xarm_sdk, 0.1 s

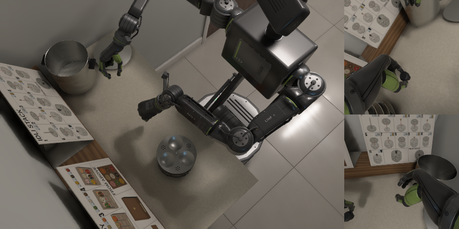R 507 -366 190, 24 49 -84, 88 -47 -2, 25, tips 15 27 124, 23 66 125, 6 67 125, -10 40 66, -21 39 59. L 485 -164 99, -4 1 -100, -82 57 4, 15, tips 15 -25 124, 15 -65 126, 7 -45 63, -10 -42 57, -21 -41 51. Base. Camera 761 267 1349, -26 -27 -93, -76 65 2
right.set_servo_cartesian([507.0, -366.2, 189.9, -178.3, -32.7, 61.0])
right.set_gripper_position(219)
right.move_thumb(14.7, 26.8, 124.1)
right.move_index(23.4, 66.3, 125.4)
right.move_middle(5.9, 66.9, 124.7)
right.move_ring(-9.6, 39.8, 65.6)
right.move_little(-21.3, 39.1, 59.3)
left.set_servo_cartesian([485.2, -163.8, 99.4, 177.7, -0.6, -124.6])
left.set_gripper_position(129)
left.move_thumb(15.1, -25.2, 124.3)
left.move_index(14.9, -64.8, 125.9)
left.move_middle(6.8, -44.9, 62.7)
left.move_ring(-10.1, -41.7, 56.6)
left.move_little(-21.5, -41.0, 51.5)
base.move(0.0, 0.0, 0.0)

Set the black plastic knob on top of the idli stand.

right.set_servo_cartesian([507.0, -365.6, 190.1, -178.3, -32.7, 61.0])
right.set_gripper_position(220)
right.move_index(23.4, 66.1, 125.5)
right.move_ring(-9.7, 40.0, 64.9)
right.move_little(-21.2, 39.1, 58.8)
left.set_servo_cartesian([490.4, -129.5, 139.3, 177.1, -0.4, -102.0])
left.set_gripper_position(0)
left.move_thumb(16.1, -35.2, 122.3)
left.move_index(16.9, -54.8, 122.9)
left.move_middle(6.8, -44.9, 62.4)
left.move_ring(-10.1, -43.7, 55.6)
left.move_little(-21.3, -41.6, 50.9)
base.move(0.0, -0.1, 0.0)
